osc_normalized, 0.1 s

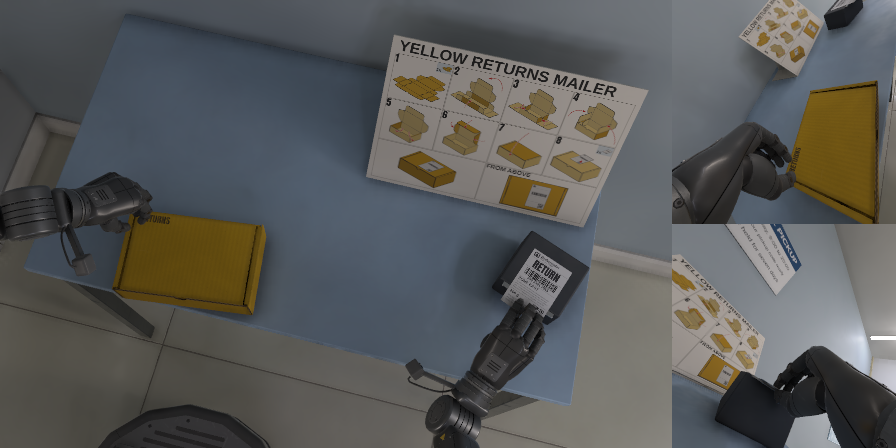R 520 -580 857, 85 -36 -37, 34 -16 93, 0, tips 16 42 124, 23 53 126, 4 54 125, -12 53 122, -27 50 109. L 497 93 918, 2 2 -100, -78 63 0, 13, tips 15 -33 124, 21 -60 125, 4 -61 125, -12 -61 122, -28 -63 110. Base. Camera 189 -330 2082, 31 7 -95, 24 -97 1

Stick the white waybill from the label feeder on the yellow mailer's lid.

[-0.025, 0.007, 0.012, 0.000, 0.000, 0.000, 0.99, 0.000, 0.000, 0.000, 0.000, 0.000, 0.000, 0.000, 0.000, 0.000, 0.000, 0.000, 0.000, 0.000, 0.000, 0.000, 0.002, -0.003, -0.002, 0.000, 0.000, 0.000, 0.74, 0.000, 0.000, 0.000, 0.000, 0.000, 0.000, 0.000, 0.000, 0.000, 0.000, 0.000, 0.000, 0.000, 0.000, 0.000, 0.002, -0.001, 0.001]
